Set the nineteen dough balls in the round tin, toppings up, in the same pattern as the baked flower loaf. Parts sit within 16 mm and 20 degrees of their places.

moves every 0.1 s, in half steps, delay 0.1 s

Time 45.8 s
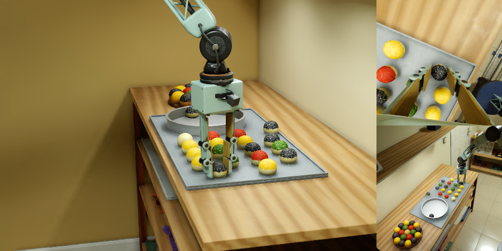C516 R515647655500600500410500457046e437474662

hold
R500500500500500500497
R500496500
R500480500500500500496
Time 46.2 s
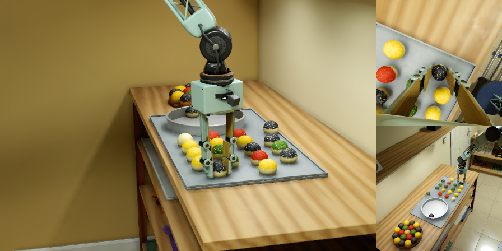C516 R515647655500600500410500457044e437474662

R501462502500500500490
R501440508
R501432523501500502505
R502448559501500502505
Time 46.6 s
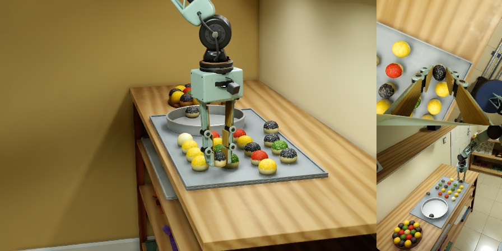C516 R516637656501600500410501457037e434469662

R508472594
R509488613
R507488614
R508490611
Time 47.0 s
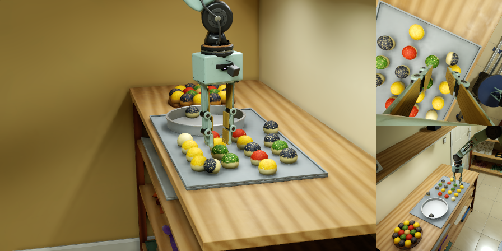C516 R517631676500600500410500457043e432464674

R508494611
R508496611
R508494611
R508496611
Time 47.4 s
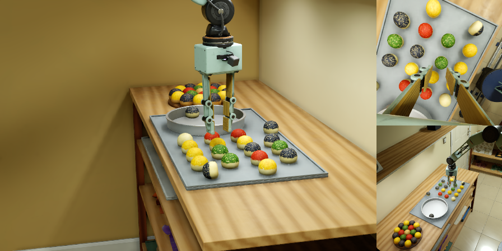C516 R518629698500600499410500457043e432465689

R507498609
R508500611
R508502611
R508502611
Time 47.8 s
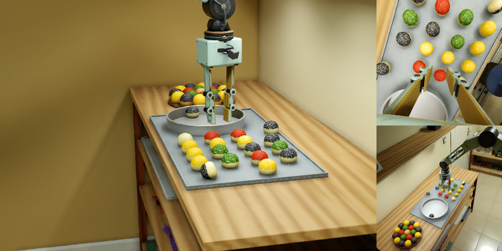C516 R520629725500600499410499457043e431469704

R507504609
R508508605
R507508598
R505510578
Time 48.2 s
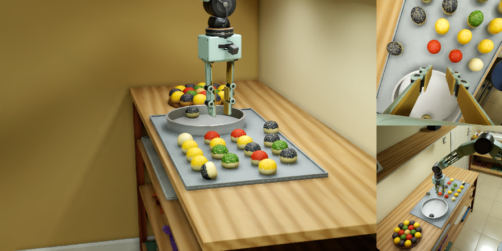C516 R522629746499600499410499457043e431476718

R505510554
R502506527
hold
hold
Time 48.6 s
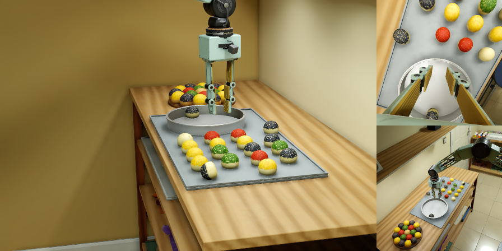C516 R523631759500600499410499457043e431481726

hold
R491500484504502500521
R479498465504504500500
R469492444507506501500
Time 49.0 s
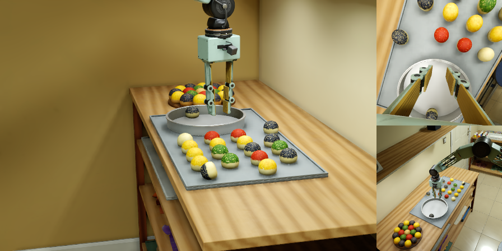C516 R521631757500600501409500458045e431479724

R462490431511506500500
R453492415512508502500
R448492409512510504500
R447494407513510506500
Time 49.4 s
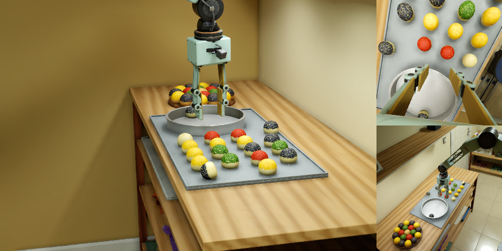C516 R512630741501600508407504463064e428467713

R447496405513510506500
R447496405513510506500
R447496407513510506500
R447496407510510504500
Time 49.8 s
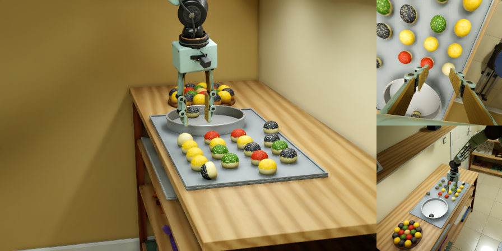C516 R500629720501598519405507471064e425456695

R447496405510510504500
R447498407511510506500
R449498406513508506500
R447500407513508506500
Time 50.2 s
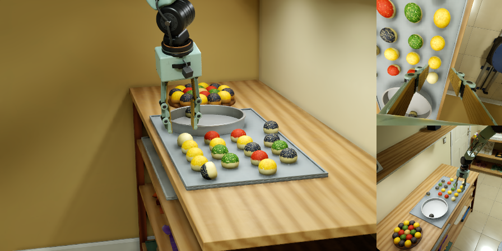C516 R489628699502596528402508479064e422449678

R445500406510510504500
R447500407510510504500
R447498407512508504500
R447500407512508504500
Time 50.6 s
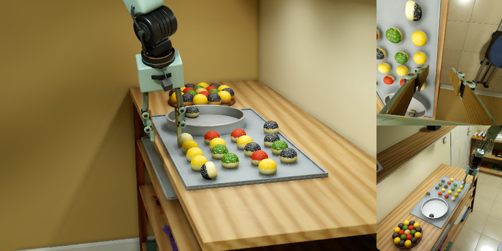C516 R479628681503593536401508486064e419446658

R447502407511510506500
R447502407511510506500
R447504407512508504500
R445504408512508504500
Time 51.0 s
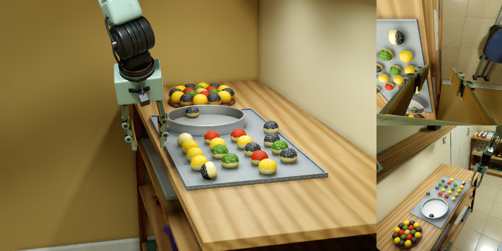C516 R466628658505589545400508496064e414446637

R447504407512510504500
R449502406510510504500
R447504407510508504500
R447506407512508504500
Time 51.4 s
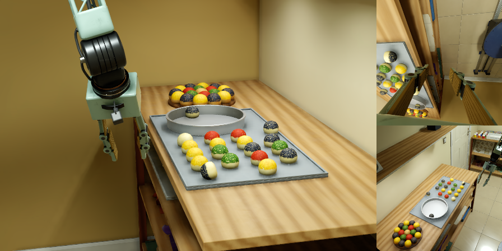C516 R454628637508584553400506504064e408448616

R447506405512510504500
R447506407512510502500
R448506409510508503500
R447508407510508504500
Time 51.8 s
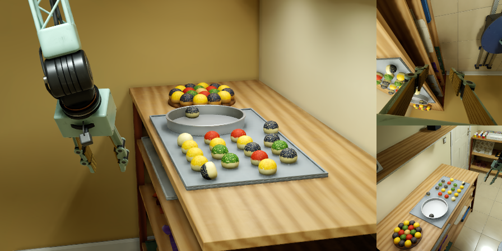C516 R442630617511579561401505512064e399453595

R448510409512508504500
R451510412512510502500
R454512419510508503500
R463510435508506503500
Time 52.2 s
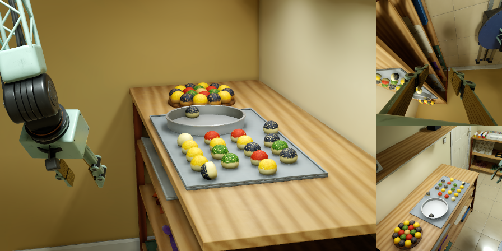C516 R431632597515573567402502520064e388460575

R473510455505504502500
R488506477
hold
hold
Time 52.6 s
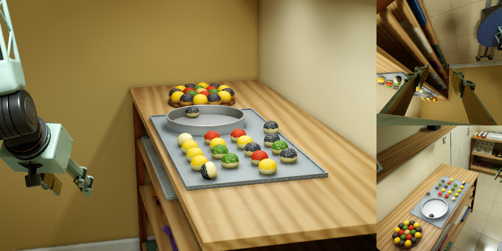C516 R426633588516570569403501522064e382466565

hold
hold
R515498511
R531494524500502500500
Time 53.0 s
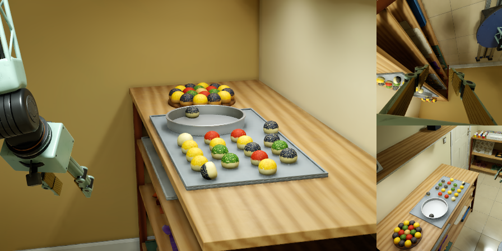C516 R427633588516571569403500522064e382465566

R550492538
R564490547500504500500
R577490557
R584490563500504500500
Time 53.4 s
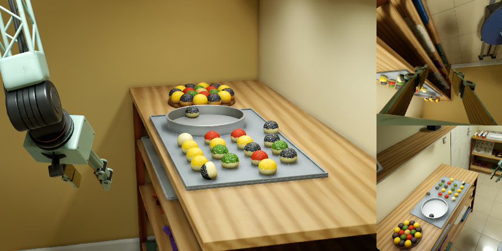C516 R437631596517571569403500524064e389464573

R588492564
R588494564501506497500
R588496564
R586498564500506496500
